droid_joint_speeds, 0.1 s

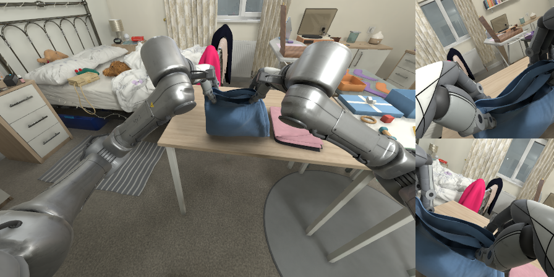R joints 64 40 -39 129 36 -94 74, 629 -49 1012, 30 28 -91, 93 10 34, 1, tips 19 51 133, 25 73 134, 7 64 139, -11 61 131. L joints 57 33 -28 130 32 -101 63, 629 76 1013, 31 -27 -91, -93 9 -34, 1, tips 17 -42 135, 26 -58 137, 6 -59 137, -11 -51 130. Torso joints 547. Base. Camera 140 14 1255, 75 13 -65, 16 -99 0

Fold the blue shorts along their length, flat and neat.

[0.06, 0.00, 0.04, -0.02, 0.07, -0.03, -0.01, 1.00, 0.000, 0.000, 0.000, 0.000, 0.000, 0.000, 0.000, 0.000, 0.000, 0.000, 0.000, 0.000, 0.09, -0.01, 0.06, -0.04, 0.11, -0.07, 0.01, 1.00, 0.000, 0.000, 0.000, 0.000, 0.000, 0.000, 0.000, 0.000, 0.000, 0.000, 0.000, 0.000, 0.001, 0.000, 0.000, 0.00]
